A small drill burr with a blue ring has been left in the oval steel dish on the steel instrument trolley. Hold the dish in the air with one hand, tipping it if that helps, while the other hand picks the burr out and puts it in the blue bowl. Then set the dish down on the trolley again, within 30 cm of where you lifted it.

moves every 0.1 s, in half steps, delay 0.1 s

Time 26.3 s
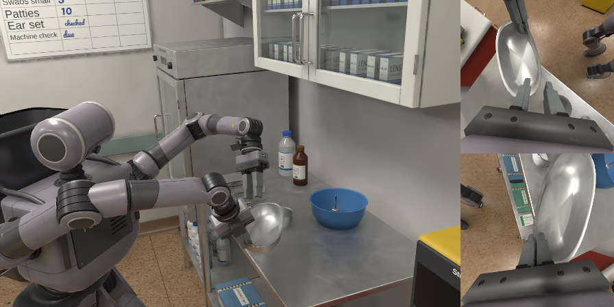C519 R501644482531588535589460522007e416589441 L509632527498582443428538558029e464597612

L500536477
L501542472500496500500
L500538474500496500495
L500530480
L500524487499498498500
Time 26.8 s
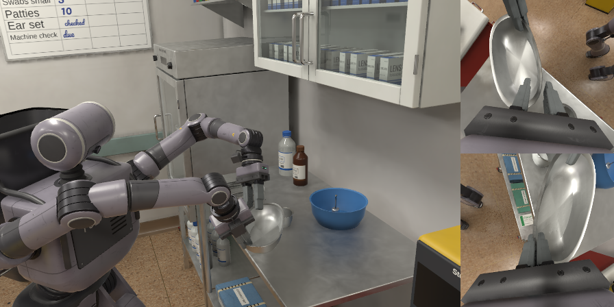C519 R501644482531588535589460522007e416589441 L509640521499582443427538557029e466598609

L499512493
hold
hold
L500500500500500500476
hold
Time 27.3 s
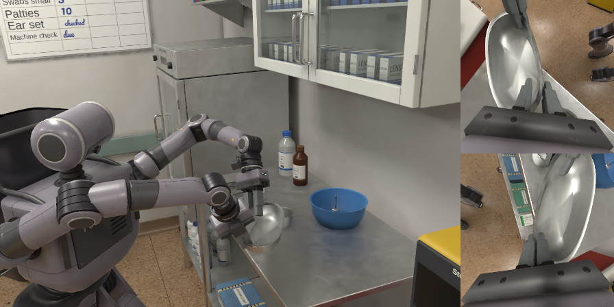C519 R501644482531588535589460522007e416589441 L509644520500582443427539556024e467598609

hold
hold
hold
hold
R500498500502500499522
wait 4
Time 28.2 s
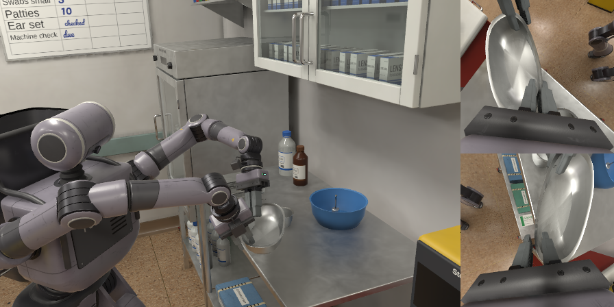C519 R501643482531588536589460522029e416589441 L509644520500582443427538556011e467598609

hold
R495488494
R488464484
R481440476
R477426475
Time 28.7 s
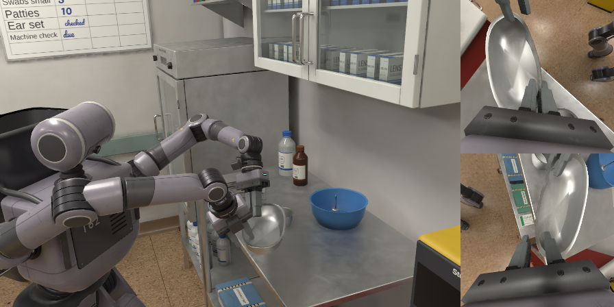C519 R500638479531588536589460522029e415588439 L509644520500582443427538556011e467598609

R479422476498500501540 L511498489498494501500
R484424482498500501540 L529498469498484501500
R489430486500500500540e489480511 L544504453500474500500
R491438489500498500540e491484515 L554508442500468500500
R495456494500498500540 L552520446497466500500e521490446
